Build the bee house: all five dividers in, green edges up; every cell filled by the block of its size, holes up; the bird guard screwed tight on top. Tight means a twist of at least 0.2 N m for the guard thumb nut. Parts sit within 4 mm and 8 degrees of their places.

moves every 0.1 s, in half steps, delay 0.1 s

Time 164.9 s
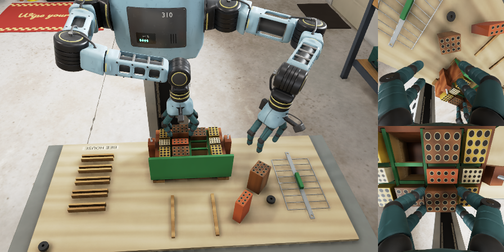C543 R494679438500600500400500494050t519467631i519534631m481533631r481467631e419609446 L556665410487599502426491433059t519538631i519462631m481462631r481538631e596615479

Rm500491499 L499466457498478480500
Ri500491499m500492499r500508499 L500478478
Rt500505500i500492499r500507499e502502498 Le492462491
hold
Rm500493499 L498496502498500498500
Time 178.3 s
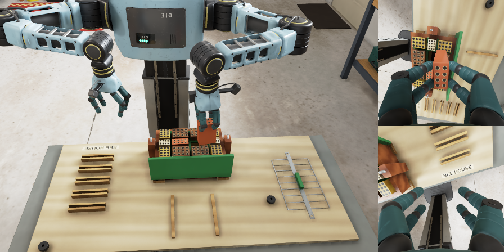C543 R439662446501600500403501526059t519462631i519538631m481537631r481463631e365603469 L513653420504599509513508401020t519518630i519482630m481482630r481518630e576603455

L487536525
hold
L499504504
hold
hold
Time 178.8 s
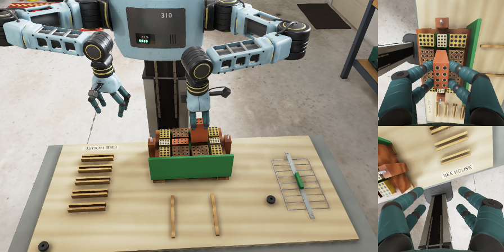C543 R439662446500600500403501526059t519462631i519538631m481537631r481463631e365603469 L509660426505599511505511401020t519518630i519482630m481482630r481518630e575606454

L500508502502500500500
L500518502e495498497
L500524502502498500500e495500497
L500522502e495504497
L500518502
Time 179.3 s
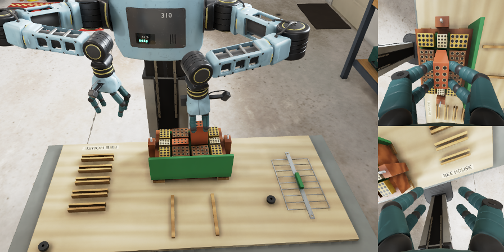C543 R439662446500600500403501526059t519462631i519538631m481537631r481463631e365603469 L509663426505599512505512401020t519518630i519482630m481482630r481518630e575606454

L500514502
L498508500496500501500
L498504500494500501500
L499504506489500504500
L503508514485500507500
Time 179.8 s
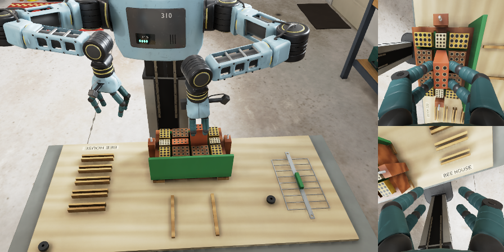C543 R439662446501600500403501526059t519462631i519538631m481537631r481463631e365603469 L509666426505599511506510401020t519518630i519482630m481482630r481518630e575608454

L506512517483500508500
L508518517485500507500
L507532513
L504542507
L501546504
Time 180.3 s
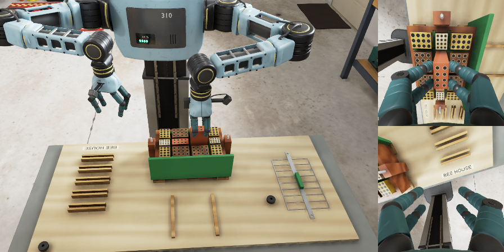C543 R439662446501600500403501526059t519462631i519538631m481537631r481463631e365603469 L510670428500600501505501400020t519518630i519482630m481482630r481518630e580609458

L498540502
L500532502
L501522504
L500512502
hold
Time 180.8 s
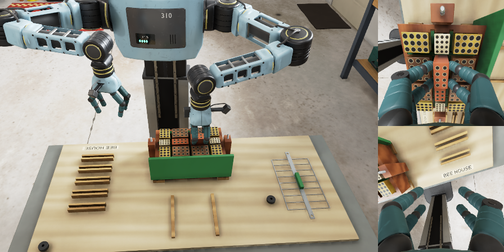C543 R439662446500600500403501526059t519462631i519538631m481537631r481463631e365603469 L510679428500600501505501400020t519518630i519482630m481482630r481518630e580613458

hold
hold
Lt500492498i500514495m500514495r500486495
L501490504t500497499i500505498m500505498r500495498
L502470502t500501500i500499500m500499500r500501500
L512448500500494500500t500503500i500497500m500497500r500503500
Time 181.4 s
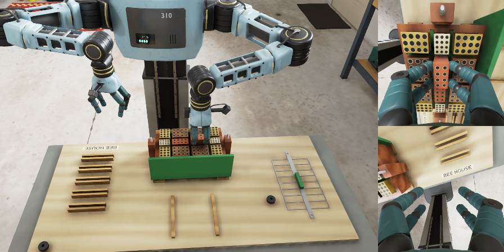C543 R439662446500600500403501526059t519462631i519538631m481537631r481463631e365603469 L510678428500600501505501400022t519519630i519481630m481481630r481519630e580613458

L547442488500480500500
L585450477500462500500
L620468467500446500500t500501500i500498500m500498500r500502500
L637482462500436498500t500502500
L645492460500426498500i500498501m500498501r500502501e549492572
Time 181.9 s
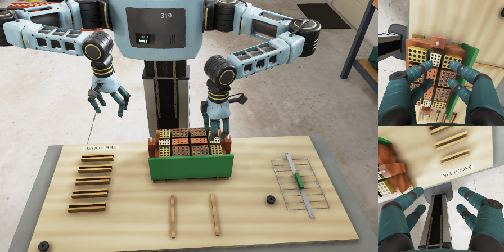C543 R438662446501600500403501526059t519462631i519538631m481537631r481463631e365603469 L522669425499600500524501403027t519522631i519478630m481478630r481522630e587610465

L645496460500420498500e539496561
L645498460500416498500
L645500460500414498500i500499500
L645502460500414498500
L645504458500416498500
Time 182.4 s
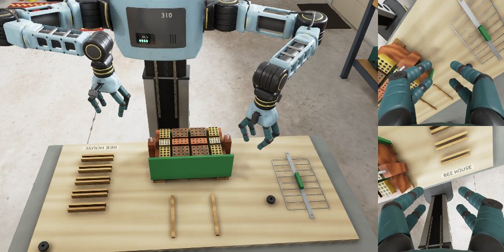C543 R439662446501600500403501526059t519462631i519538631m481537631r481463631e365603469 L553668415499600500574501432031t519524631i519476631m481476631r481524631e596610479

L643514459500420498500
L639528461499424496500
L622560467499430496500
L601588473499438496500
L564612483497456496500
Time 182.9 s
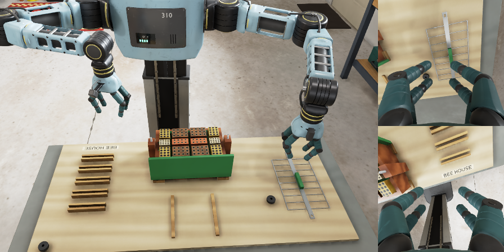C543 R439662446500600499403501526059t519462631i519538631m481537631r481463631e365603469 L585674406499600501599501489031t519524631i519476631m481476631r481524631e597611481

L531618492497476496500e487524476
L508606500e488524480
L498584502e488518482
L496552503
hold
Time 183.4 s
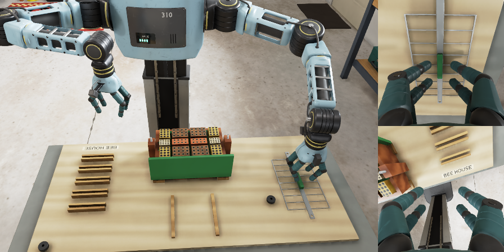C543 R439662446500600499403501526059t519462631i519538631m481537631r481463631e365602469 L591697404500600500600500504031t519524631i519476631m481476631r481524631e595616477

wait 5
L498498500
hold
hold
L496498503
hold
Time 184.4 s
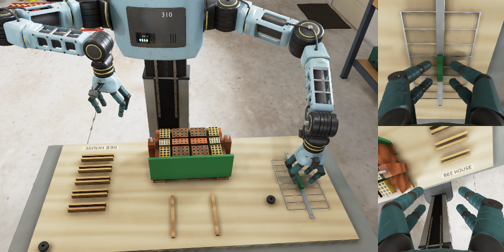C543 R439662446500600500403501526059t519462631i519538631m481537631r481463631e365602469 L591698404500600500600500504031t519524631i519476631m481476631r481524631e594617476

hold
L496510503t500496501i500505500m500505500r500494500
L495522503
L495524503t500496500i500505500m500505500r500494500
L496518503t500494500i500505500m500505500r500494500
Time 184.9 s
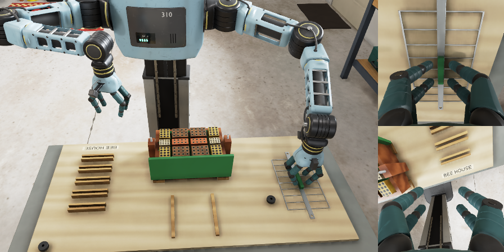C543 R439662446500600500403501526059t519462631i519538631m481537631r481463631e365602469 L591701404500600500600500504025t519520631i519480631m481480631r481519631e594618476

L498508502t500494500i500505500m500505500r500494500
Lt500495500i500505500m500505500r500494500
Lt500495500i500505500m500505500r500495500
Lt500495500i500505500m500505500r500499500
Lt500495498i500507497m500507497r500492496
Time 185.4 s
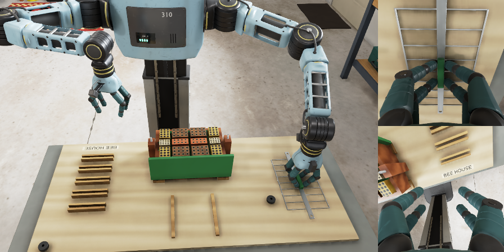C543 R439662446500600500403501526059t519462631i519538631m481537631r481463631e365602469 L591703404500600500600500504011t519513631i519486631m481486631r481513632e594619475

Lt500486493i500521489m500522489r500477488
L498496502t500480488i500530481m500530481r500468480
L498490502t500484491i500526485m500526485r500473484
L498472502t500485492i500524486m500525486r500474485
L498450502i500525486m500526485r500473485
L495416503500510500500t500483491i500527484m500528483r500471483
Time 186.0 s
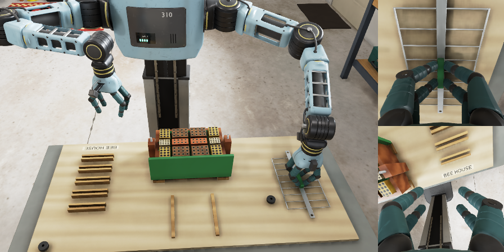C543 R439662446500600500403500526059t519462631i519538631m481537631r481463631e365602469 L591701404500600500600500504006t519510630i519489630m481488630r481510630e594618476

L489386504500520500500i500528484m500529483r500471482
L469364510500536500500
L446358515502550500500
L411374524502562500500
L384398532502568500500
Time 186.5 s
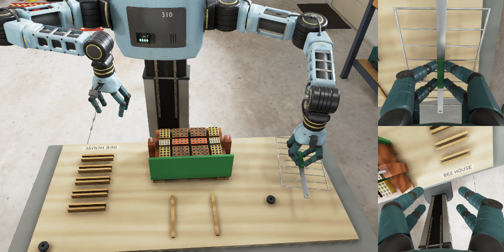C543 R439662446500600500403500526059t519462631i519538631m481537631r481463631e365602469 L587678405500600499599500487006t519510630i519489630m481489630r481510630e597612481

L361432539502574500500
Re500502500 L347460541502576500500e489486478
L340482545502580502500e483488465
L338492545502580502500
L338496545502580502500
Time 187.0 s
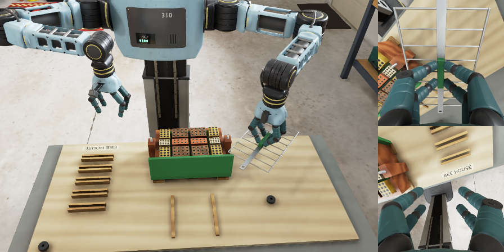C543 R439662446500600500403500526059t519462631i519538631m481537631r481463631e365603469 L555664413501600499574499433006t519510630i519489630m481489630r481510630e596609479

L338500545502578502500
L336500548502574502500
L338502547500570502500e434494417
L344506546500562502500e422494416
L355514542500554502500e423498424
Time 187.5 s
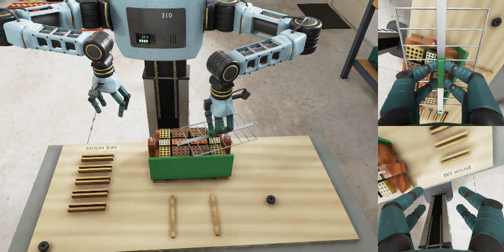C543 R439662446500600500403500526059t519462631i519538631m481537631r481463631e366603469 L521664423501600500528499404006t519510630i519489630m481489630r481510630e587608465

L390528533500538502500e435508442
L429536523500524502500e451514461
L466532513500512502500e478516482
Le488506492
hold
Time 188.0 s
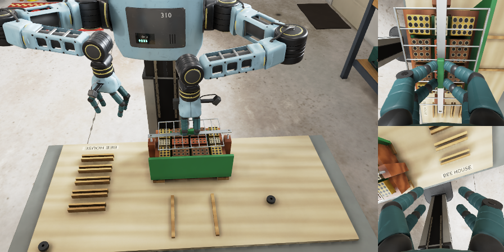C543 R438662446501600500403501526059t519462631i519538631m481537631r481463631e365602469 L502670428501600500505500400006t519510630i519489630m481489630r481510630e574609453

hold
hold
L500502502502500502500
L502504502505500503500
L502506502i500528483m500529481
L500506502
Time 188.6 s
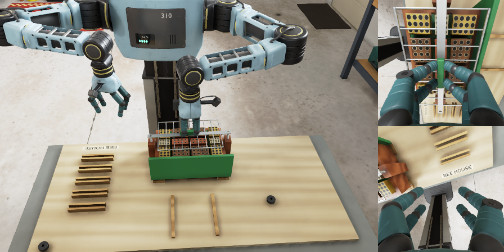C543 R438662446501600500403501526059t519462631i519538631m481537631r481463631e365603469 L502671428500600501505501400006t519510630i519489630m481489630r481510630e574609453

hold
L500504502
L500506502
L501508504
hold
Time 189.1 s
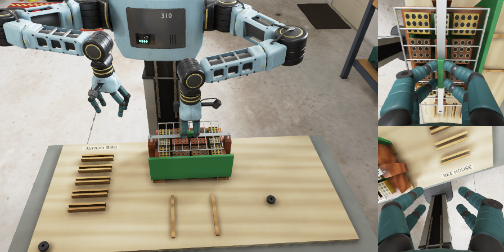C543 R439662446501600500403501526059t519462631i519538631m481537631r481463631e365603469 L502672428499600502505502400006t519510630i519489630m481489630r481510630e574610453

L500502502
hold
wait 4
L501498504
L503498504
hold
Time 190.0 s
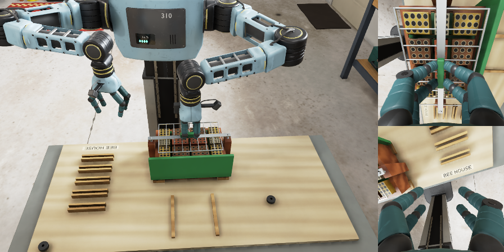C543 R439662446501600500403501526059t519462631i519538631m481537631r481463631e365603469 L502674428499600502505502400006t519510630i519489630m481489630r481510630e574611453

hold
hold
L500506502
L500514502
L500520502
L500518502
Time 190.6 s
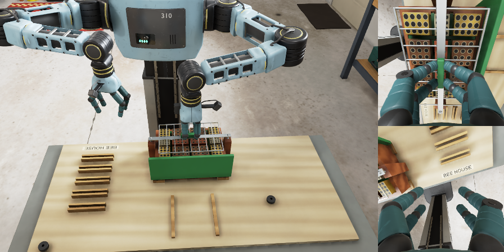C543 R439662446501600500403501526059t519462631i519538631m481537631r481463631e365603469 L503675428499600502505502400006t519510630i519489630m481489630r481510630e574611453

hold
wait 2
Lt500491496i500516492m500516492r500484492
Lt500499500i500499500m500499500r500499500
L500496502t500502500i500498500m500498500r500502500
L500490502t500504500i500496500m500496500r500504500
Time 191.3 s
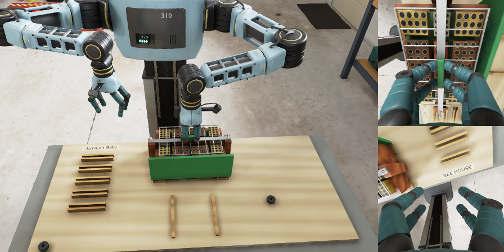C543 R439662446501600500403501526059t519462631i519538631m481537631r481463631e365603469 L503677428499600502505502400008t519511630i519487630m481487631r481511631e574612453

L502466502t500511500i500490500m500490500r500512500
L509440496500496500500t500524501i500477500m500477500r500525500
L540430474500484500500
L575438446500470500500i500485500m500485500
L606458421500454500500
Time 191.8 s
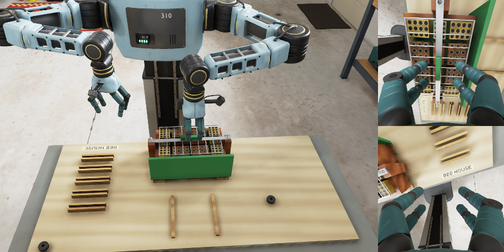C543 R438662446501600500403501526059t519462631i519538631m481537631r481463631e365603469 L506668425499600502510502401051t519534631i519467631m481467631r481533631e576609454

L622476410498444500500t500502500
L631490404498436498500
L633496403499432496500
L631500404499430496500e508498509
L631504404499430496500e498496498
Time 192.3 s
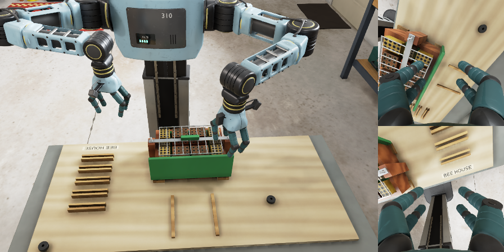C543 R439662446501600499403501526059t519462631i519538631m481537631r481463631e365603469 L533663405498600501551502414058t519537631i519463631m481463631r481538631e584608462

L629514404497432496500
L626532407497436496500
L604566422497446496500
L580602441497456496500
L546628466497472496500
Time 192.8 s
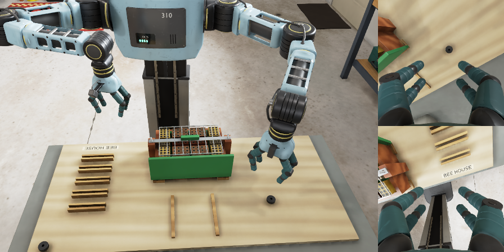C543 R439662446500600499403501526059t519462631i519538631m481537631r481463631e365603469 L559670385498600501585502447058t519537631i519463631m481463631r481538631e581610459

L522638485
L506624499
L498598502
L497560505
L496528503
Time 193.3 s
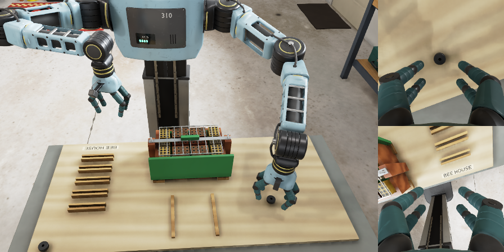C543 R439662446500600499403501526059t519462631i519538631m481537631r481463631e365602469 L563696382499600501589501455058t519537631i519463631m481463631r481538631e575620455

hold
hold
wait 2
L496514503t500494500i500506500m500506500r500494500
L495526503t500488500i500512500m500512500r500488500
L495530503t500488500i500512500m500512500r500488500
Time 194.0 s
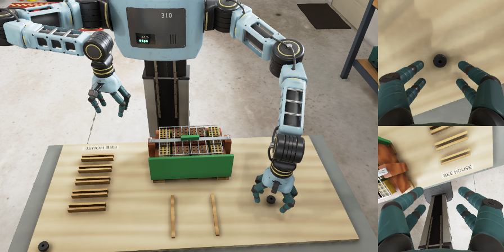C543 R439662446500600500403501526059t519462631i519538631m481537631r481463631e365603469 L563699382500600500589500454057t519536631i519463631m481463631r481537631e575622455

L496522503t500488500i500512500m500512500r500488500
Lt500489500i500512500m500512500r500488500
Lt500496499i500506499m500506499r500494499
Lt500487495i500520493m500520493r500480493
Lt500496499i500505499m500505499r500496499
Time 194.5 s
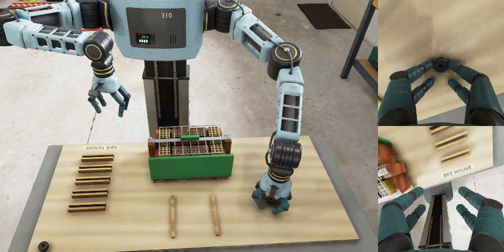C543 R439662446500600500403501526059t519462631i519538631m481537631r481463631e365603469 L562703382500600500589501454023t519519631i519480631m481480631r481520631e573624454

L500496502t500488496i500516494m500515494r500486495
L500492502t500480492i500528486m500520489r500480490
L498476502t500479490i500532483m500523487r500477487
L498458502t500481492i500530485m500515492r500484492
L497430505500496498500t500484494i500527488m500512494r500488494
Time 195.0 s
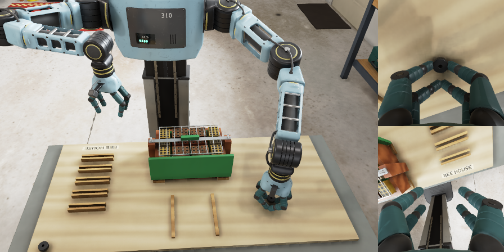C543 R439662446500600500403501526059t519462631i519538631m481537631r481463631e365603469 L562702382500600500589500454018t519516630i519482630m481495626r481506626e574624454

L495406507500490498500t500486495i500525489m500510495r500490495
L491380516500480500500t500487496i500523491m500508497r500492496
L482368530500470500500t500488496i500520492m500506497r500493497
Re500500500 L466372554500462502500t500489496i500519493m500505498r500495498e539446533
L452390575502458502500t500490497i500516494m500503499r500497499
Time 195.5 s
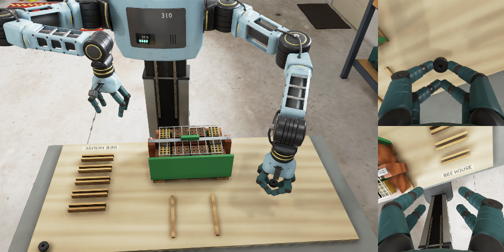C543 R439662446500600500403501526059t519462631i519538631m481537631r481463631e365603469 L561682384500600499593499464019t519517630i519482630m481494626r481506627e580615458

L438420598502454502500t500491497i500515495m500501499r500499499
L429448612502454502500t500492498i500513496m500501500r500499500
L423474624504454501500t500493498i500512496m500499500r500501500
L420492627504456501500i500512496m500499501
L423506622504462501500t500494498i500511497m500498501r500501501
